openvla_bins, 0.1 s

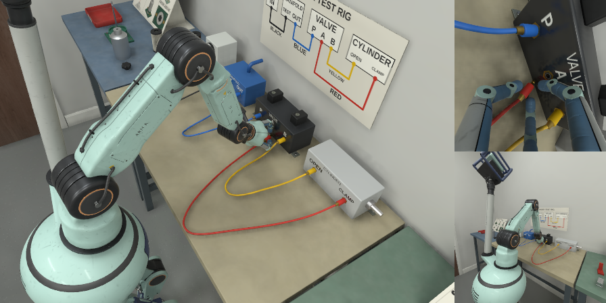R 143 -56 1289, 50 5 87, 87 1 -50, 30, tips 0 -23 146, 20 12 147, -19 11 146. Base. Camera 924, 2 -68 -73

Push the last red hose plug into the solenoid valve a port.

129 130 129 128 128 128 46 128 131 128 126 126 128 130 127 128 128 128 128
